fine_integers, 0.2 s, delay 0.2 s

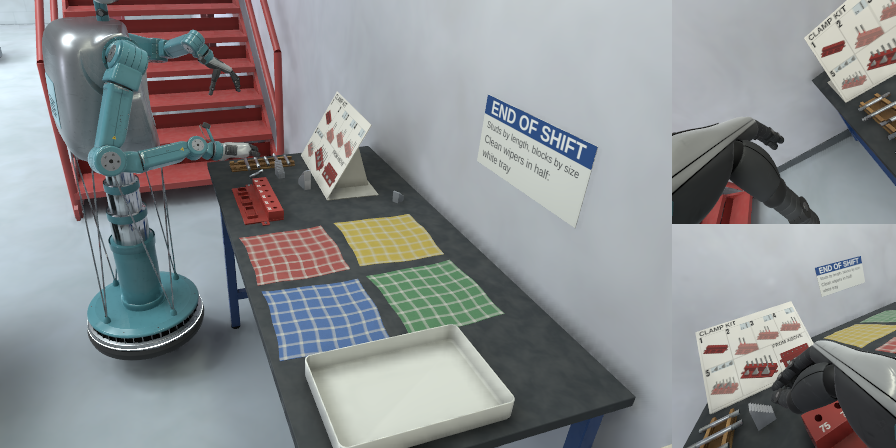R 410 -290 128, 77 46 -45, 57 -81 14, 0, tips 15 42 124, 21 54 125, 4 52 125. L 473 98 249, 0 0 -100, -100 0 0, 96, tips 15 12 123, 21 -106 124, 4 -106 125. Base. Camera -324 -1927 834, 49 72 -49, 84 -55 2
41026,-28985,12806,-23665,-8526,-15236,0,1508,4249,12379,2122,5383,12496,433,5179,12467,47340,9833,24919,22222,-22203,-2,9600,1522,1198,12310,2118,-10567,12424,410,-10621,12529,0,0,0

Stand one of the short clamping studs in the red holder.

41952,-27471,12257,-25446,-8450,-12884,798,1504,3574,12475,2122,5819,12556,433,5840,12522,47341,9839,24918,22220,-22203,-1,9600,1522,1197,12310,2118,-10567,12424,410,-10621,12529,0,-2,0
